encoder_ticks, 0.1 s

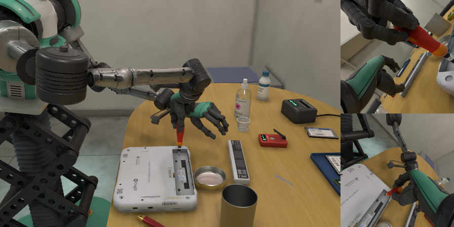R joints 90 52 -94 88 122 -68 -75, 487 -164 124, -1 -1 -100, -21 98 -1, 13, tips 15 32 124, 23 57 124, 6 63 125, -10 43 56, -22 42 51. L joints 32 2 -42 75 -6 -12 8, 618 -116 70, 68 -27 -69, -45 59 -67, 44, tips 15 -17 124, 23 -76 125, 6 -76 125, -10 -40 66, -22 -39 59. Torso joints 240. Camera 439 -1012 574, 2 90 -43, 100 -3 0
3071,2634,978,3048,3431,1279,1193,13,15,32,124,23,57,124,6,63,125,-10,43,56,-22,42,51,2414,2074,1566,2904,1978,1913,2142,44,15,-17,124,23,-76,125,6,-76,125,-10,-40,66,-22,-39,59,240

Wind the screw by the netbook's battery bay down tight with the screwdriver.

3080,2729,949,3193,3302,1478,1536,0,17,57,114,22,52,123,5,44,116,-10,43,55,-22,42,51,2415,2074,1567,2903,1978,1913,2142,44,15,-17,124,23,-76,125,6,-76,125,-10,-40,66,-21,-39,60,240
